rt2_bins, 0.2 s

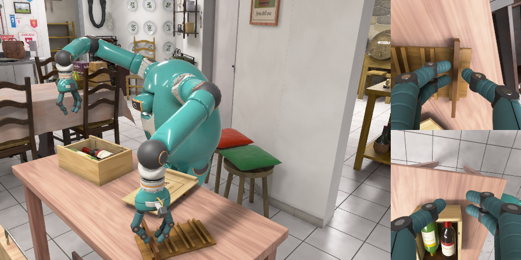R 459 -123 1038, -1 -1 -100, -86 -51 1, 28, tips 0 -23 146, 12 22 146, -12 22 147. L 354 716 902, 1 -1 -100, 100 -6 1, 15, tips 0 17 145, 12 -15 147, -12 -15 146. Base. Camera 576 1388 1441, -43 -84 -33, -90 44 3

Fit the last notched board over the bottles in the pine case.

0 128 128 128 128 128 128 197 128 128 128 128 128 128 128 128 128 128 127 117 128 128 128 225 128 128 128 128 128 128 128 128 128 128 128 128
